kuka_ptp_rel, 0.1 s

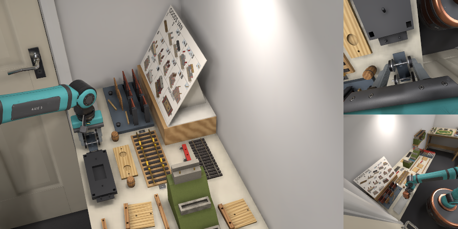R joints -16 3 108 0 69 -62, 646 163 33, 0 0 -100, -98 22 0, 57. Base. Camera 353 -1095 1243, 34 67 -66, 87 -48 -4

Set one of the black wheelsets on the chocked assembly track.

PTP_REL {A1 -0.01, A2 -0.17, A3 -0.43, A4 0.00, A5 0.60, A6 0.01}
GRIP(52.2)
